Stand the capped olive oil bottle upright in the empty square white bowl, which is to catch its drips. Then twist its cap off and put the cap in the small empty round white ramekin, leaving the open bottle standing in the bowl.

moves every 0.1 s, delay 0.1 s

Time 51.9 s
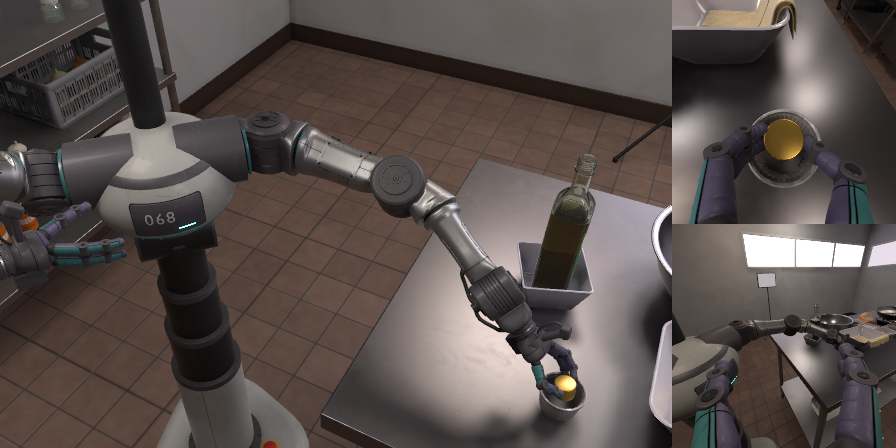C541 R434617385578511562563495422083t500450596i508549597m492549597e369611405 L585700389559567455439500421026t500519596i508482596m492482597e526653449

Lt500501500i500499500m500499500
hold
Lt500500499i500499500m500499500
Lt500501500i500499500m500499500
Lt500502500i500497500m500498500
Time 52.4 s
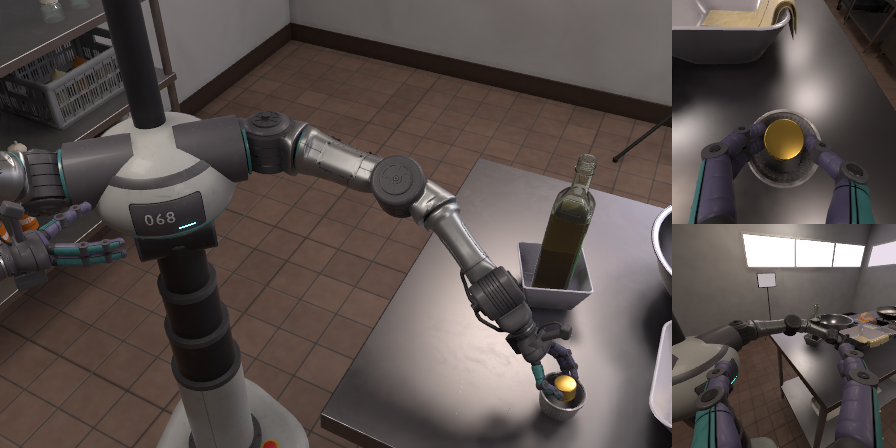C541 R434617385578511562563495422083t500450596i508549597m492549597e369611404 L585700389559567455439500421030t500521596i508480596m492480597e526653449

Li500498500
Lm500498500
Lt500501500i500499500
L497492502t500503500i500497500m500496500
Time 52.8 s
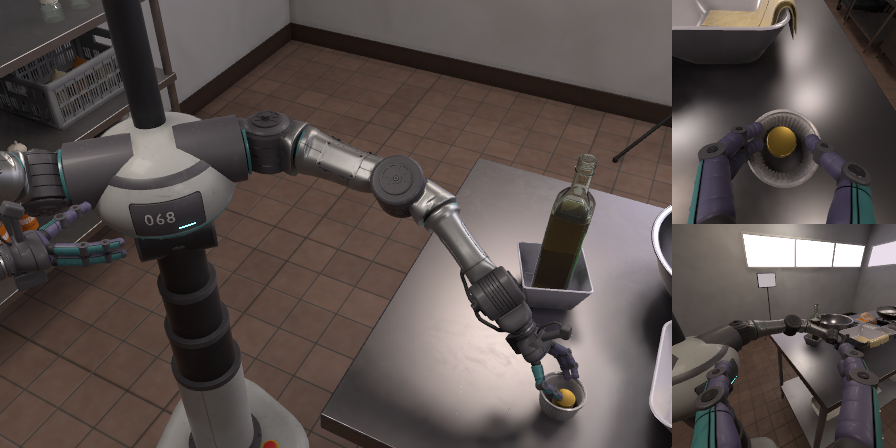C541 R434617385578511562563495422083t500450596i508549597m492549597e369611404 L585700389559567455439500421034t500523596i508478596m492478597e526653449

L491478507t500506500i500494500m500494500
L483468513501500502500t500503500i500497500m500497500
L476464519502500503500t500505500i500495500m500495500
L472463522502500504500t500502500i500497500m500498500
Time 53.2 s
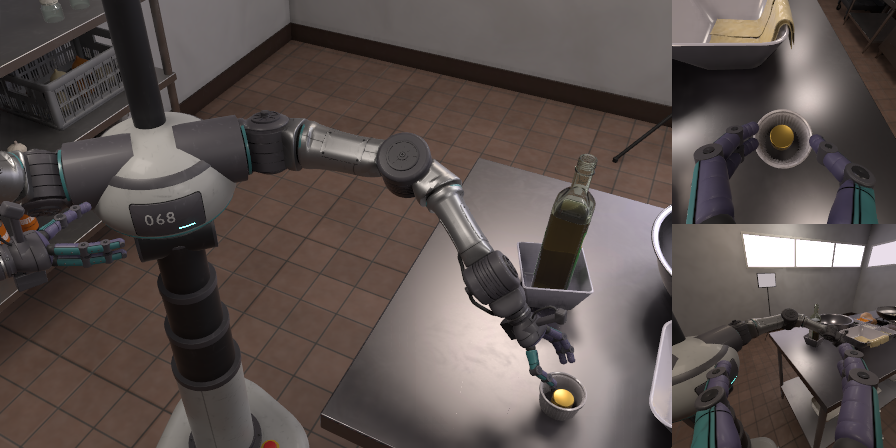C541 R434617385578511562563495422083t500450596i508549597m492549597e369611404 L580690393558568456439500421042t500527596i508474596m492474597e531643461

L470464523503500504500t500505500i500494500m500495500
L472468520503501504500t500502500i500498500m500498500
L478475516503501503500t500505500i500495500m500495500
L486484510502500502500t500507500i500493500m500493500
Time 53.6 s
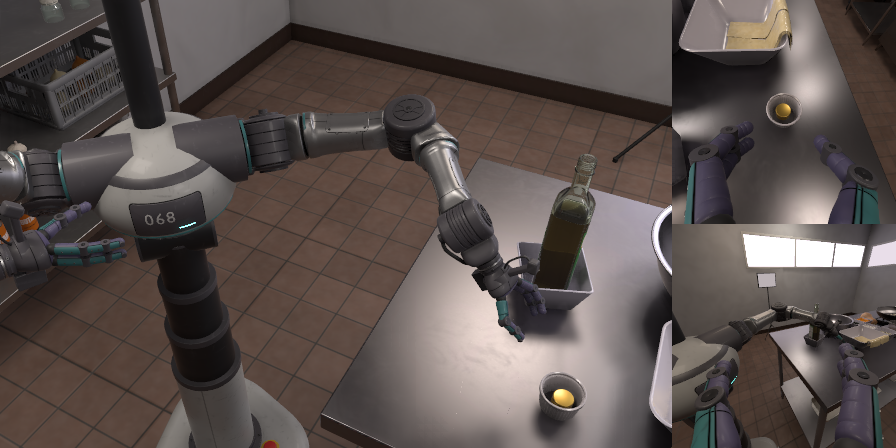C541 R434617385578511562563495422083t500450596i508549597m492549597e369611404 L568675402554573458439500421050t500531596i508470596m492470597e532640475

L494493504t500510500i500490500m500490500
hold
L500500500i500496500
hold
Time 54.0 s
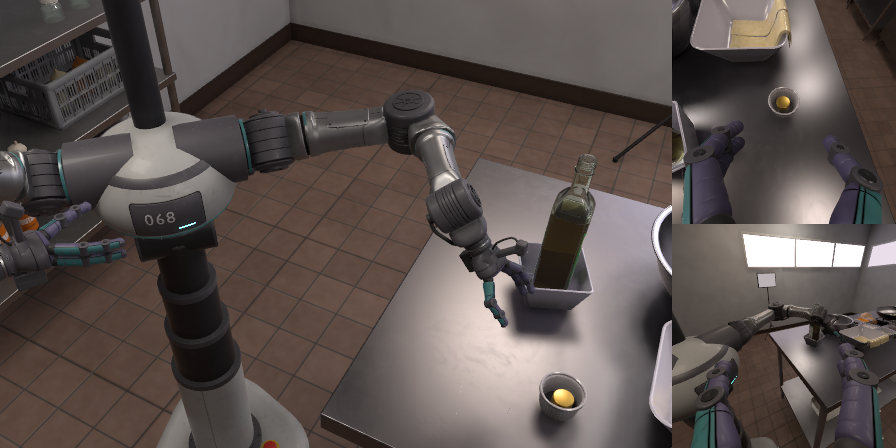C541 R434617385578511562563495422083t500450596i508549597m492549597e369611404 L565672404553574459439500421068t500540596i508461597m492461597e532640476

hold
hold
hold
hold
